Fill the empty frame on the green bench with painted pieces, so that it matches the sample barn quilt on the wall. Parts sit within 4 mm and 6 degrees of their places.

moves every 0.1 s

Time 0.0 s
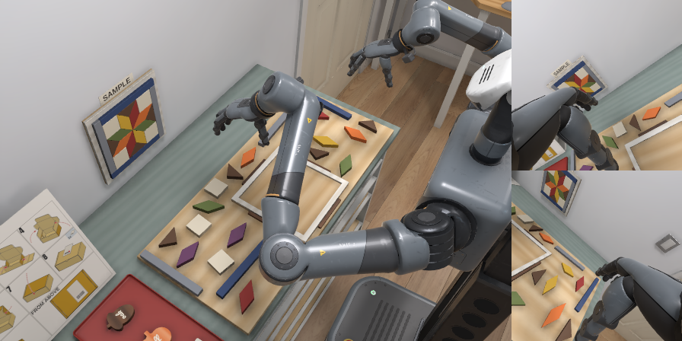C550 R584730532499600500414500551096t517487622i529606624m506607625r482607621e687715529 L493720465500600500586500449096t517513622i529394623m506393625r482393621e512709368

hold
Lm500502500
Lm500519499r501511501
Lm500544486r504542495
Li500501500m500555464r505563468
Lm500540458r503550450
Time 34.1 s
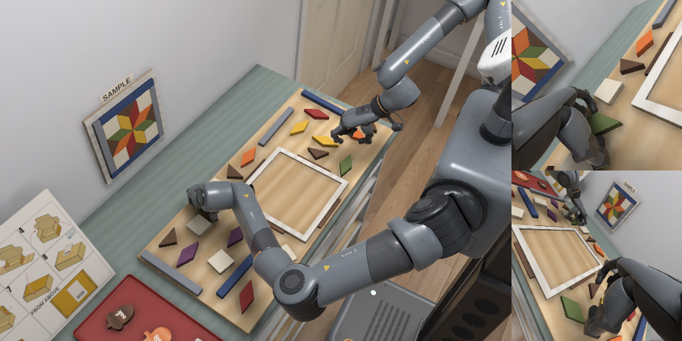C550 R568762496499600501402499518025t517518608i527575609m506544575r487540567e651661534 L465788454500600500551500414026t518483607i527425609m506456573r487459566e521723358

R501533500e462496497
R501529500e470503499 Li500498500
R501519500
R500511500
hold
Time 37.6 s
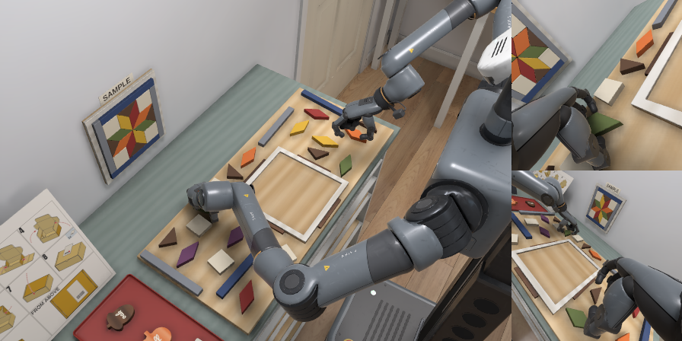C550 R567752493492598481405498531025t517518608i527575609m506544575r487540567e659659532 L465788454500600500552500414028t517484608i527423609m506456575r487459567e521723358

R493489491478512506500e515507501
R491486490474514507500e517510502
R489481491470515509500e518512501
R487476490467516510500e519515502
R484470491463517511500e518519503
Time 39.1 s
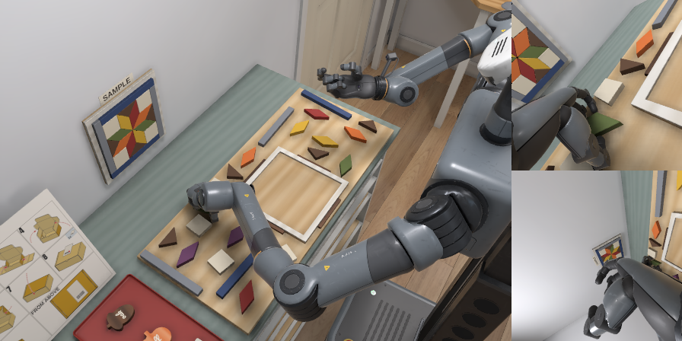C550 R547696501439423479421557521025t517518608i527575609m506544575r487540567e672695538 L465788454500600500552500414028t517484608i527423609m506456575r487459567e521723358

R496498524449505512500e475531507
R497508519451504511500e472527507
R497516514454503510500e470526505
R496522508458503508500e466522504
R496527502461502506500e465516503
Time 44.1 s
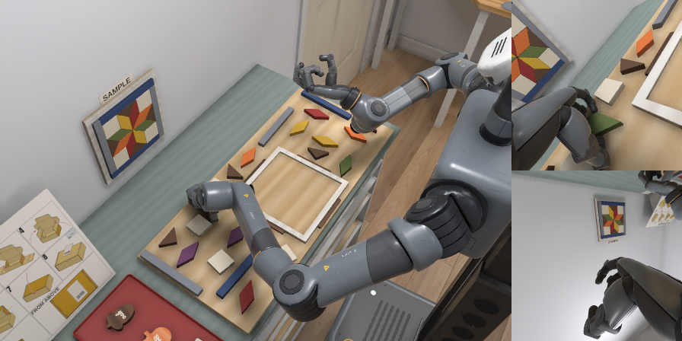C550 R536699515465430563406528479025t517518608i527575609m506544575r487540567e645728536 L465788454500600500552500414028t518484608i527423609m506456575r487459567e521723358

R516471511542501491500e548483502
R517477505546503488500e547478500
R516485499549504486500e545472499
R514494492552504484500e542466498
R511504485555503482500e536464496
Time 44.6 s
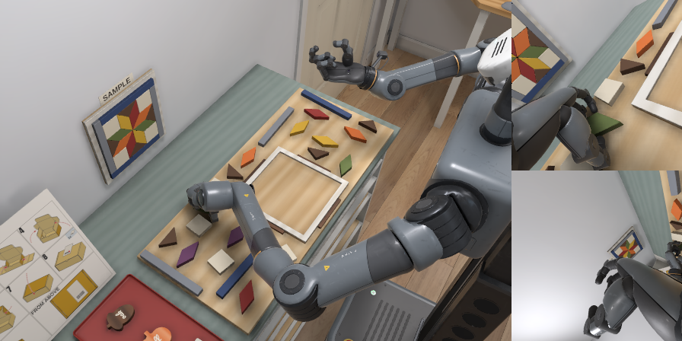C550 R543690513444418492419553523025t517518608i527575609m506544575r487540567e670715536 L465788454500600500552500414028t517484608i527423609m506456575r487459567e521723358

R508514479556500481500e529460496
R507525475556498480500e521458496
R507535474556495479500e515457496
R509542475556492478500e509458495
R511547479554490478500e502458497
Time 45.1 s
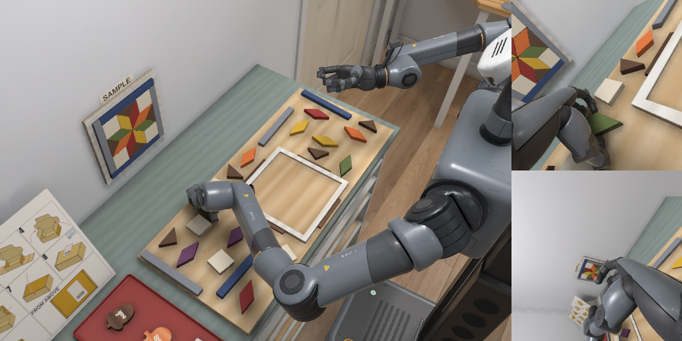C550 R547710498427491432433533567025t517518608i527575609m506544575r487540567e681693533 L465788454500600500552500414028t518484608i527423609m506456575r487459567e521723358

R514550482552487479500e495459498
R516549486549485480500e489460499
R518547490546483480500e485464500
R519543493543482482500e482469500
R520537496540482484500e480473500
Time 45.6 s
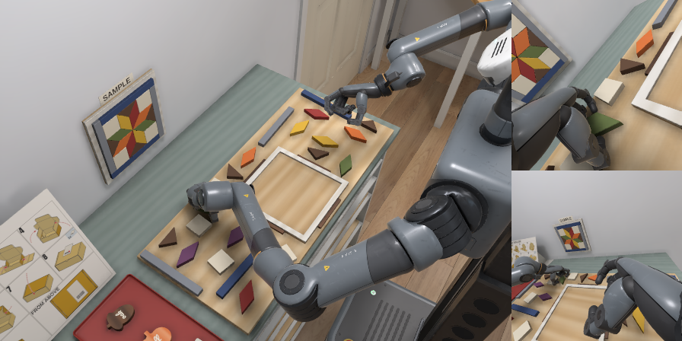C550 R558738493459571443420502560025t517518608i527575609m506544575r487540567e676674533 L465788454500600500552500414028t518484608i527423609m506456575r487459567e521723358

R519532499536482485500e478478501
R516526500532482486500e478481502
R513521501528483488500e478488502
R511516501523485491500
R509512501520487493500
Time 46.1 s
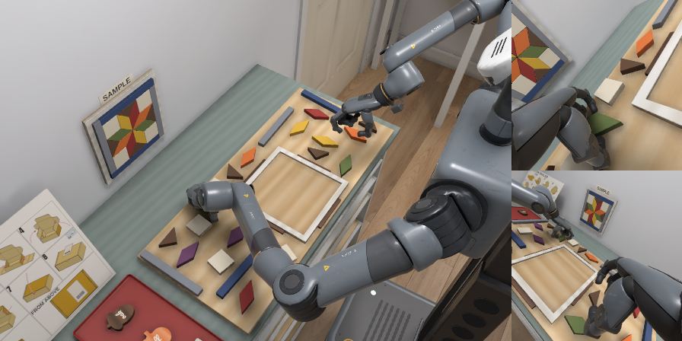C550 R566751495490598482405496532025t517518608i527575609m506544575r487540567e665665533 L465788454500600500552500414028t518484608i527423609m506456575r487459567e521723358

R507508500517489494500e484494501
R505506500513491495500e487498501
R503505500509493496500e491499501
R502503500506495498500
R501501500503498499500
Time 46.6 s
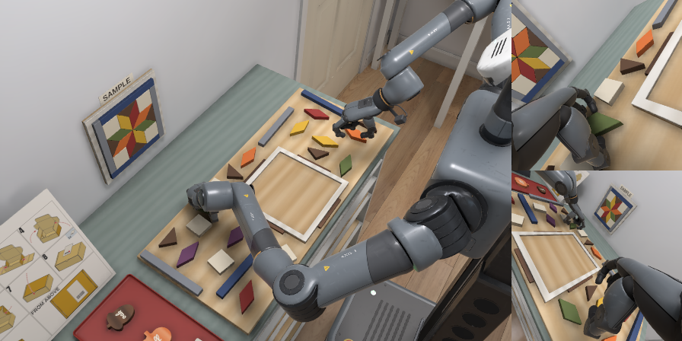C550 R569754495499600501402498518025t517518608i527575609m506544575r487540567e659664534 L465788454500600500552500414028t518484608i527424609m506456575r487459567e521723357

hold
hold
R500507500500500500500 L500496500
R500515500e484493499 L501492500501500500500
R500526500e471489498
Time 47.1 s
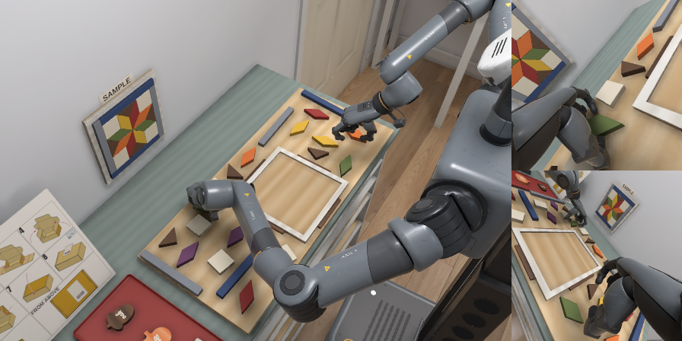C550 R569758496499600501402499518025t517518608i527575609m506544575r487540567e655662534 L465786454500600501551500414028t518484608i527424609m506456575r487459567e521722357

R500532500e461489496 L500498500
R501533499e461495497 L499500500
R500528500
R501520500
R501511499
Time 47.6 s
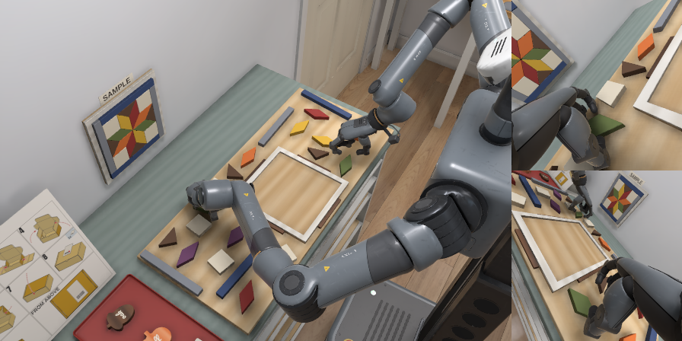C550 R569773495499600501402499518025t517518608i527575609m506544575r487540567e639661533 L465786454500600501552500414028t518484608i527424609m506456575r487459567e521722357

hold
R500501500
hold
hold
hold
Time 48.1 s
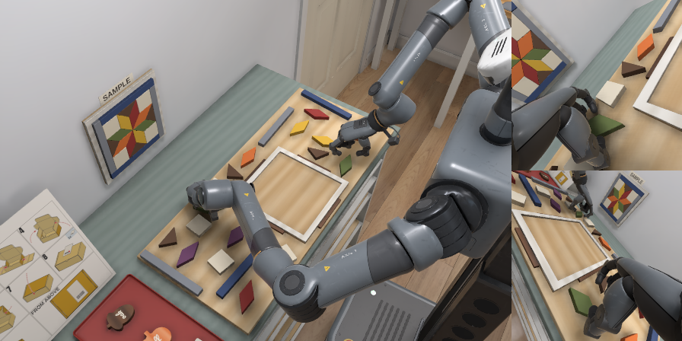C550 R569774495499600501402499518025t517518608i527575609m506544575r487540567e638662533 L465786454500600501552500414028t518484608i527424609m506456575r487459567e521722357

R500493500
R500485500
R501475500
R501468500
R500467501
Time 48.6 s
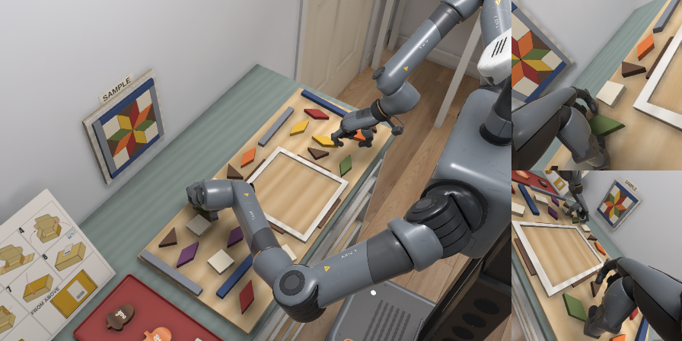C550 R569762495498600501402498518025t517518608i527575609m506544575r487540567e646657532 L465786454500600501552500414028t518484608i527424609m506456575r487459567e521722357

R500472500e527499498
R500481500
R500490500
R499496500
hold
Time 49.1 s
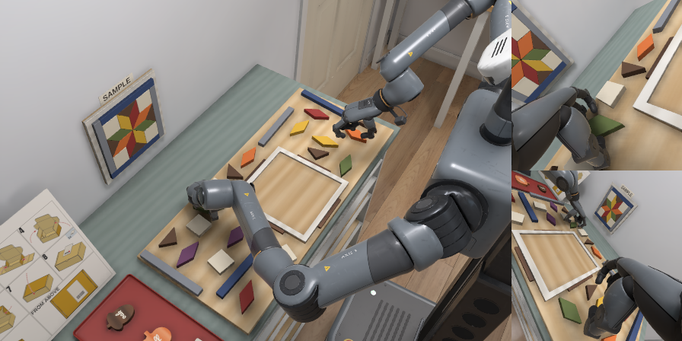C550 R569755495499600501402499518025t517518608i527575609m506544575r487540567e655657531 L465786454500600501552500414028t518484608i527424609m506456575r487459567e521722357

hold
hold
R501500500
R501500500499501500500
R501500500495503500500
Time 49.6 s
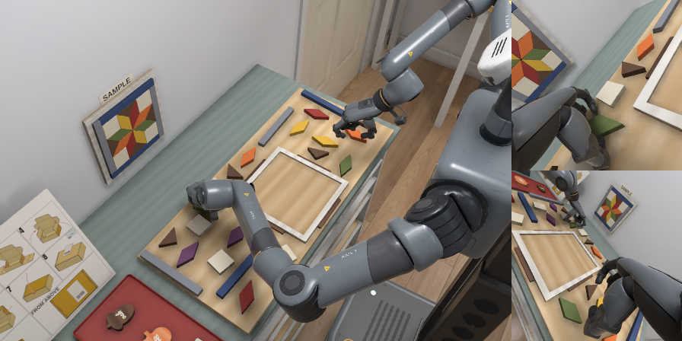C550 R569755495499600499402499519025t517518608i527575609m506544575r487540567e655657532 L465786454500600501552500414028t518484608i527424609m506456575r487459567e521722357

R501499499489507501500
R501498499483510503500e522514503
R499496499477513505500
R495491499471516508500
R491487500467519510500
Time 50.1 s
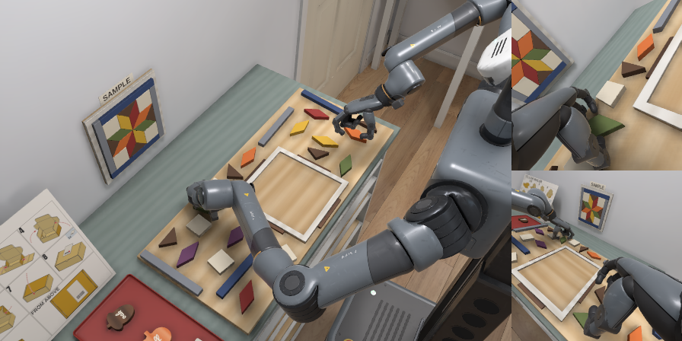C550 R567752493484591461409502541025t517518608i527575609m506544575r487540567e668667533 L465786454500600501552500414028t518484608i527424609m506456575r487459567e521722357

R487482504464521514500e536536499
R483478510461524517500e537542497
R480475517460526519500e532551494
R482479526461527519500e530553490
R485484532463528519500e522553488
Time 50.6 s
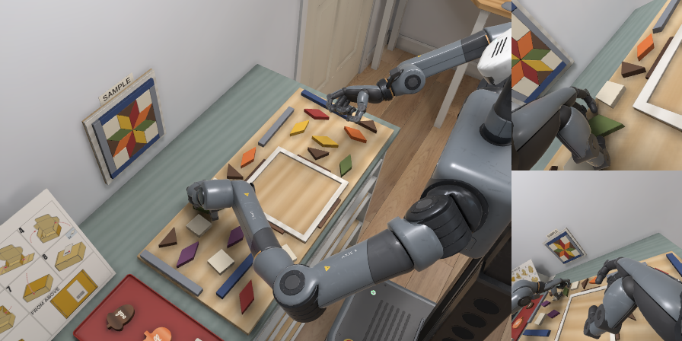C550 R557739502436537433433517573025t517518608i527575609m506544575r487540567e685690530 L465786455500600501552500414028t518484608i527424609m506456575r487459567e521722357

R489493536466529517500e517553486
R493500534468527514500e511549485
R496509531472524510500e507543485
R498514525476521507500e502538486
R499515517481516505500
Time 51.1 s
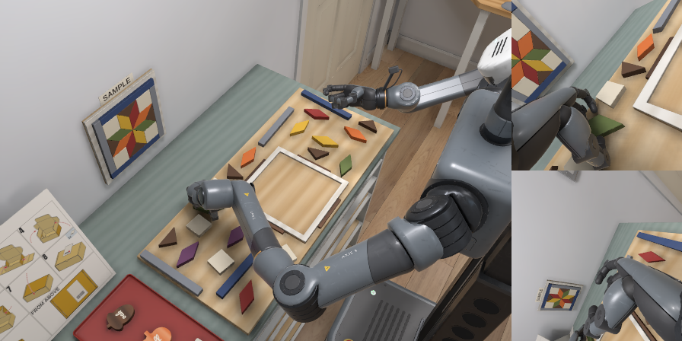C550 R553740518408490461461547580025t517518608i527575609m506544575r487540567e691715523 L465786454500600501552500414028t518484608i527424609m506456575r487459567e521722357

R500514511487512503500
R501509506492507501500
hold
hold
hold
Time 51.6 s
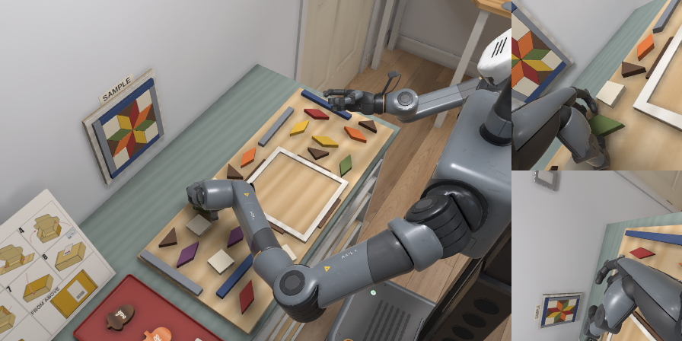C550 R553743521406485470467554578025t517518608i527575609m506544575r487540567e691720521 L465786454500600501552500414028t518484608i527424609m506456575r487459567e521722357

hold
R500497499503499500500
R501493497507496499500
R502489494511491497500
R504487489516487496500
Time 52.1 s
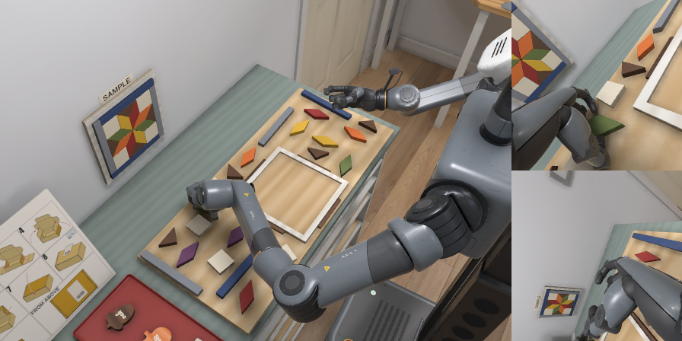C550 R554740518408492460461545581025t517518608i527575609m506544575r487540567e691716522 L465786454500600501552500414028t518484608i527424609m506456575r487459567e521722357

R505488484521484494500e503470508
R506491479525481491500
R507496474528478488500
R509503470531475485500
R512510470534473483500e486452512
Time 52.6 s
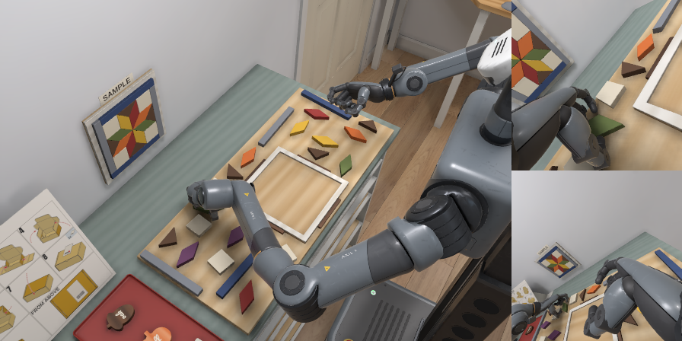C550 R559739505433538436436516575025t517518608i527575609m506544575r487540567e690696527 L465786454500600501552500414028t518484608i527424609m506456575r487459567e521722357

R515516472535473481500e480456510
R516520477536474480500e477459510
R516521483536475481500e470461509
R514519489535477484500e465463507
R511516492533479486500
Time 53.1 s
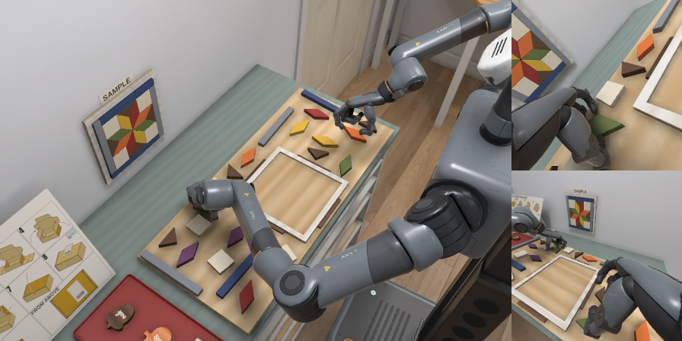C550 R568752496482590459411502545025t517518608i527575609m506544575r487540567e677674532 L465786454500600501552500414028t518484608i527424609m506456575r487459567e521722357

R507510495530481489500
R502506497526483492500e470481504
R499503497521487495500e474488503
R498501497517490497500
R497499498512492499500
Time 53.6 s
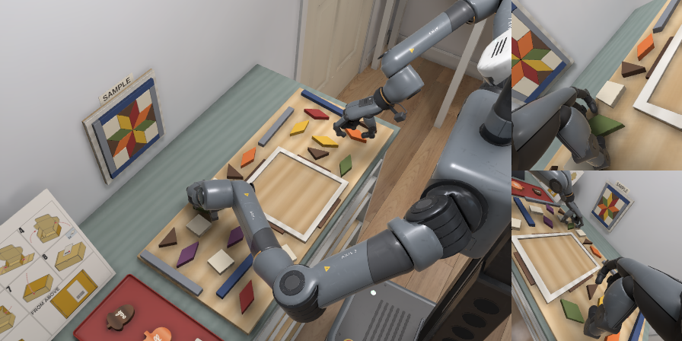C550 R569754496499600497402499521025t517518608i527575609m506544575r487540567e661664534 L465786454500600501552500414028t518484608i527424609m506456575r487459567e521722357

R498499498507495500500
hold
hold
hold
R500507500
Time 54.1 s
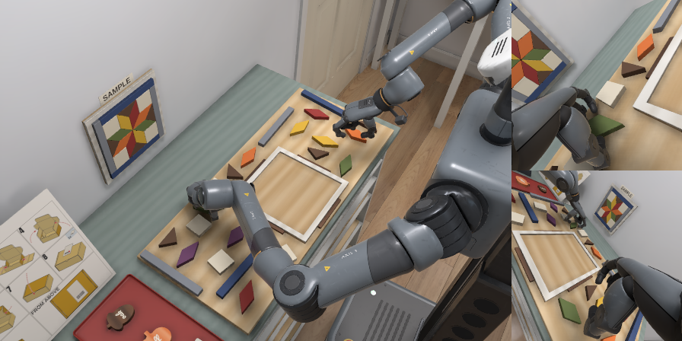C550 R569754495499600501402498518025t517518608i527575609m506544575r487540567e658663534 L465786454500600501552500414028t518484608i527424609m506456575r487459567e521722357

R500515500
R500526500e473492499
R500533500e460489496
R500533500e460494496
R500528500
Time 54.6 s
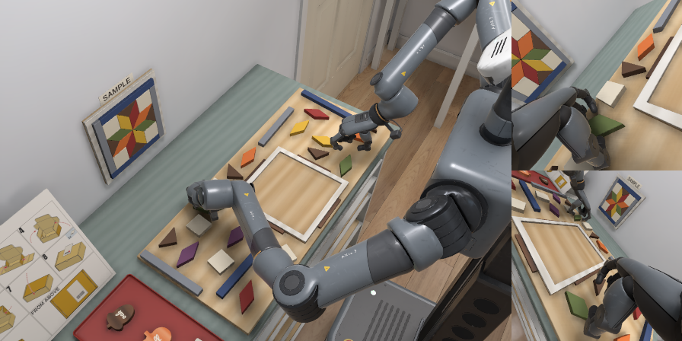C550 R569769495499600501402499518025t517518608i527575609m506544575r487540567e643659533 L465786454500600501552500414028t518484608i527424609m506456575r487459567e521722357

R500519499
R501511499
hold
R500501500
hold
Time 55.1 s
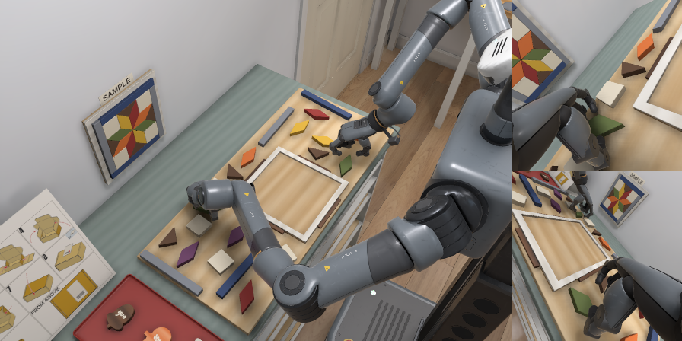C550 R569774495499600501402499518025t517518608i527575609m506544575r487540567e638662533 L465786454500600501552500414028t518484608i527424609m506456575r487459567e521722357

hold
hold
R501493500
R501485501
R500475501
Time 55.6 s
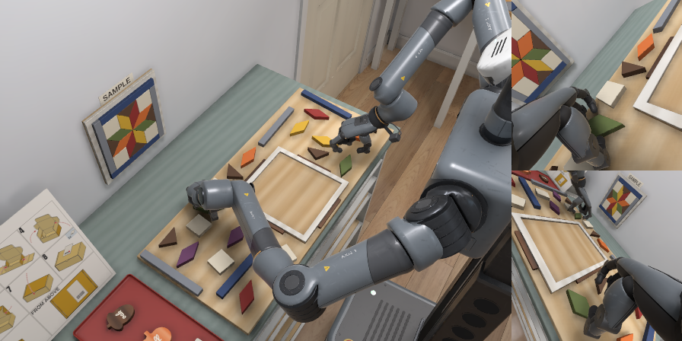C550 R569769496499600501402498518025t517518608i527575609m506544575r487540567e640660533 L465786454500600501552500414028t518484608i527424609m506456575r487459567e521722357

R500468500
R500467500
R500472500e527499499
R500481500e519502500
R500490500e510502500
